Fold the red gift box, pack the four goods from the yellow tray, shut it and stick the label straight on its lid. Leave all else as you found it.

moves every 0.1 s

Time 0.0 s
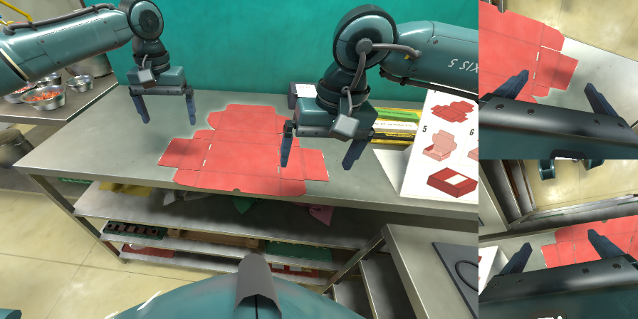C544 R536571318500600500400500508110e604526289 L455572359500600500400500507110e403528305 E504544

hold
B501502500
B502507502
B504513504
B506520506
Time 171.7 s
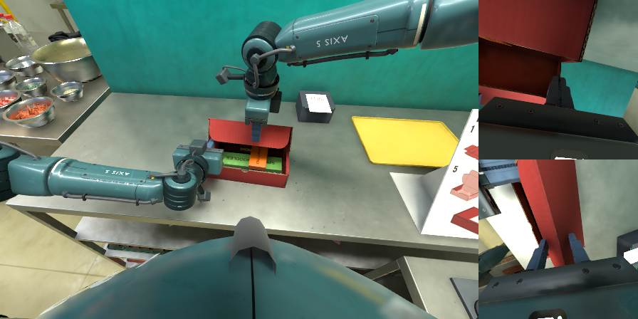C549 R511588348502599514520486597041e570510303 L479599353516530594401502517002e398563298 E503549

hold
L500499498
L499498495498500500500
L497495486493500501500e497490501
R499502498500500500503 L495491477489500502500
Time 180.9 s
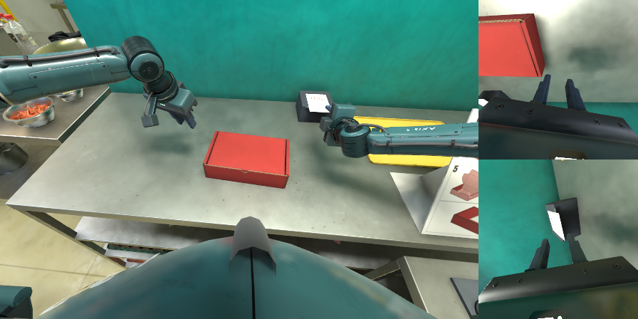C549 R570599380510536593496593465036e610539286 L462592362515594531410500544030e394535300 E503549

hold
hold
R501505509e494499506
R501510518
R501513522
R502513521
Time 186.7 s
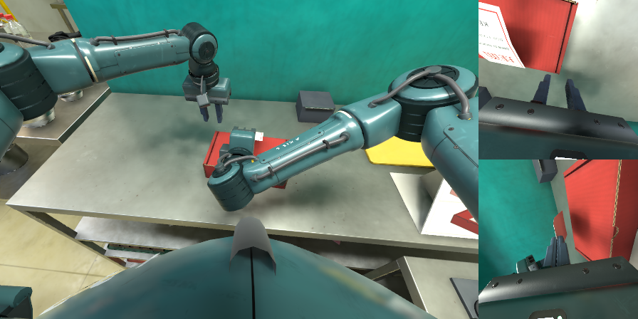C549 R505589344517536592493593464000e563540309 L480594368503599514402500519030e420534313 E503549

hold
R500509499
R499518499500501500500 L503501500
R499520499 L519506499
R499517499500501499500 L536511497
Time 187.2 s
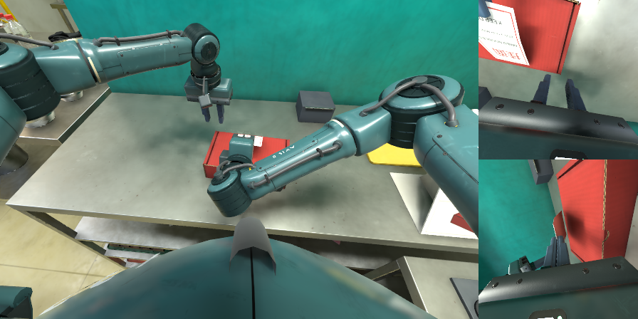C549 R505594344518536592493593465000e562544309 L483595368503599514402500519030e423535314 E503549

R500516498 L546513496500500501500
R500515497 L544513496
R499515496 L537514496e533505503
R499515495 L529516496
R499514495 L522517497
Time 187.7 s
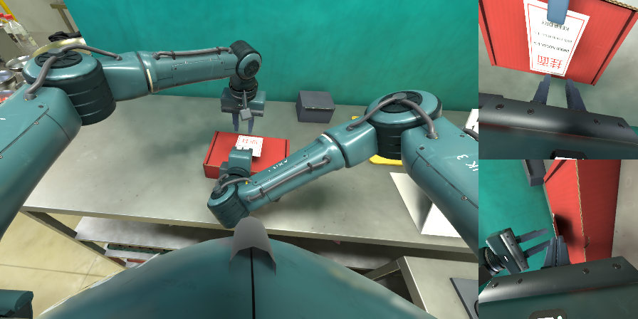C549 R505602342519536591494593465000e560550308 L504602366502599514402499519030e441538316 E503549

R499513496e495506499 L515517497
R499509498 L508515499
L503513500
L501508500
hold
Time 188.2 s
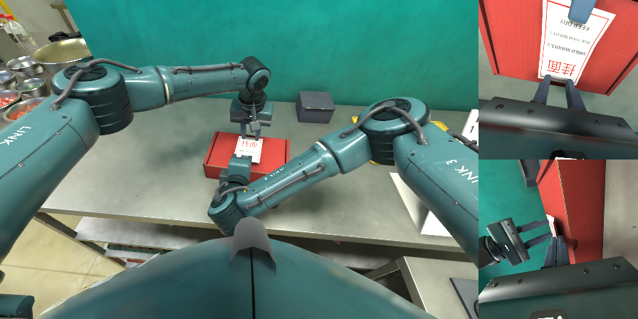C549 R505606341519536591494593465000e558552308 L508609365502599514402500519030e445542316 E503549

hold
R500499499500500500510
R500498499
R500497499
R500497499
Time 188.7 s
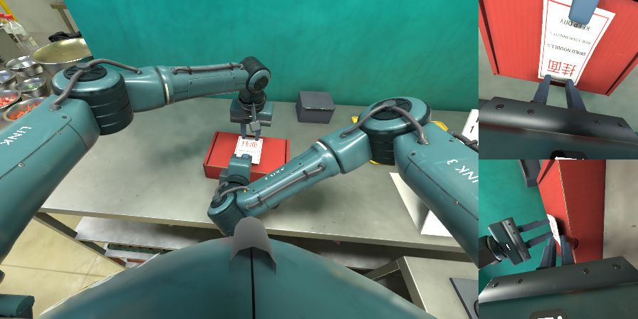C549 R504606341519536591494593465010e558552308 L508609365502599514402500519030e445542316 E503549

R499498492500496500500
R497499485500492500500
R497500481500489501500
R497500480500489501490
R497502478500487500500
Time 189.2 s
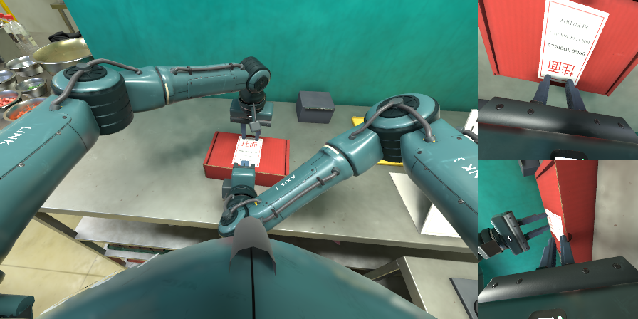C549 R503605333505536593498593464009e561551308 L508609365502599514402500519030e445542316 E503549

R497508478500486499500e504495501
R498520489500489500500e501504499
R499530501500495500500e499513498 L500503498
R501524509e503512498 L499503492
R502511511e506507498 L497503485
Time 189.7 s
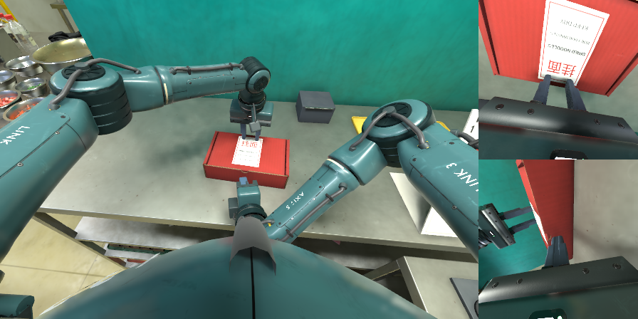C549 R502614329491536593503593464000e562553307 L508609364502599514402500518030e444542316 E503549

R502503508 L496504480
L496504480
L496504479
L496504479
R501500503500500500500 L496504479
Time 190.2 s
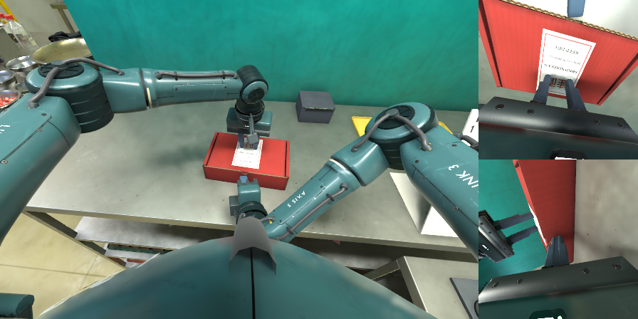C549 R502615330491536593503593464000e563554307 L506609355503599515402500518030e437542316 E503549

L496504479e490498499
L496504479e493497500
L496504478e491498499
L496504478e492501499
L497504480e493500499
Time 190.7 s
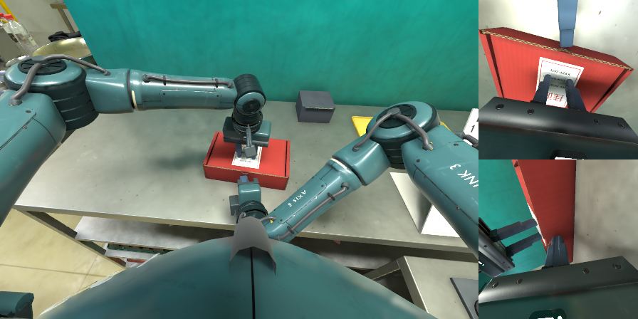C549 R503615330491537593504593464000e563554307 L504609345503599515402500518030e432540316 E503549

L498504487e495501499
Le499501500
hold
hold
R500493493496500501500 L498491499
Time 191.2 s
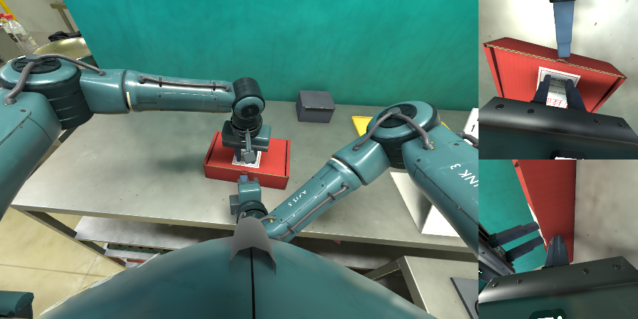C549 R503615330491536593504593464000e563554307 L504609342503599514402500518030e431539316 E503549

R501485486492500502540 L494478501499500500540
R509477488488500502540 L481468507500500500540
R517473495486500502540 L468468511500500500540
R522471500485500502540e541461493 L461470514500500500539e468483491
R523470502484500502540 L460471513e467483489
